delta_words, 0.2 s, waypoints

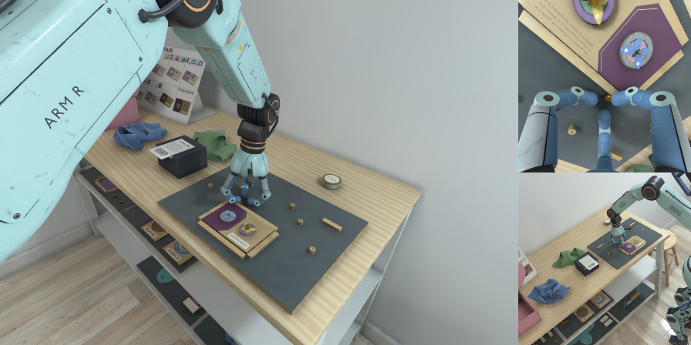R -24 460 578, -12 99 -8, -87 -7 48, 23, tips 0 -20 133, 17 9 133, -17 10 133. Base. Camera 483, 2 54 84, 100 -3 0

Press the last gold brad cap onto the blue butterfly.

R down 3 near 1 open 1t500500500i501500500m499500499 B500500500
